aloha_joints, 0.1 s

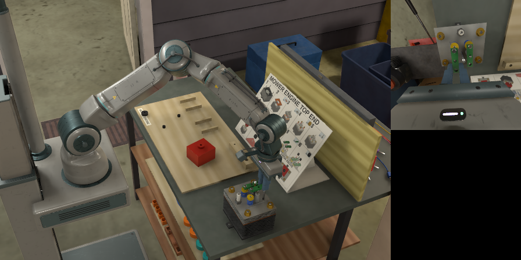R joints -3 56 -58 86 50 67 115, 560 -295 887, 0 1 -100, -2 100 1, 14. Torso joints 478. Base. Camera -26 -1170 1926, 29 72 -62, 93 -38 0
[-0.060, 0.971, -1.012, 1.496, 0.870, 1.170, 2.014, 0.13, 0.478, 0.000, 0.000, 0.000]

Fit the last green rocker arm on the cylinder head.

[-0.061, 0.976, -1.007, 1.503, 0.875, 1.160, 2.011, 0.09, 0.478, 0.000, 0.000, 0.000]
